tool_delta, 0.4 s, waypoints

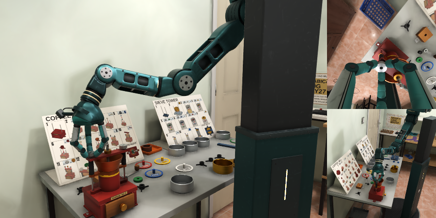R -233 272 763, 0 100 0, 63 0 78, 21, tips 0 -19 152, 16 9 152, -16 9 152. Base. Camera 481, 0 18 98, 100 2 0

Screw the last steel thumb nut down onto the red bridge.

R500516500500500500503t500497500i501501500m498501501 B500500500
